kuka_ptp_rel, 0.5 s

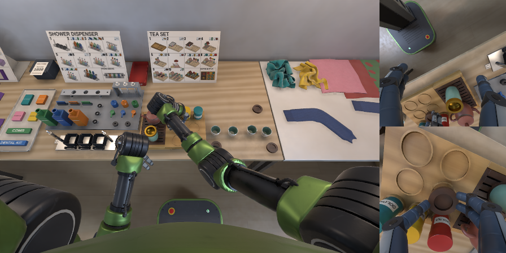R joints -39 27 65 -40 -99 -82, 542 63 886, 0 0 -100, -46 89 0, 47, tips 0 -32 145, 12 33 147, -12 32 146. L joints -13 -22 136 -37 -95 -122, 341 232 967, 0 0 -100, 57 82 0, 126, tips 0 75 145, 12 -74 146, -12 -74 146. Torso joints 707. Base. Head 0 62. Camera 97 1 1694, 47 0 -88, 0 -100 0

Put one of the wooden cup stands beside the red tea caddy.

R: PTP_REL {A1 0.00, A2 0.48, A3 -3.51, A4 0.26, A5 2.34, A6 1.94}
R: GRIP(32.8)
